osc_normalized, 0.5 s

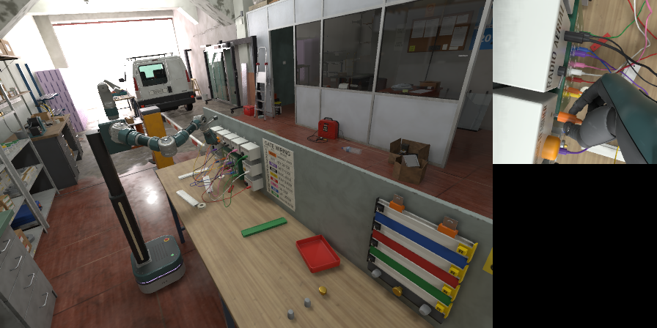R 659 -232 1166, 53 57 -63, -9 -70 -71, 3, tips 15 34 124, 16 59 126, 7 45 65, -10 43 58, -22 41 52. Base. Camera 80 -1814 1763, 40 80 -44, 86 -49 -11

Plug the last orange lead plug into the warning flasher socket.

[0.033, -0.003, 0.002, 0.000, 0.000, 0.000, 1.00, 0.000, 0.000, 0.000, 0.000, 0.000, 0.000, 0.000, 0.000, 0.000, 0.000, 0.000, 0.000, 0.000, 0.000, 0.000, 0.000, 0.000, 0.000]
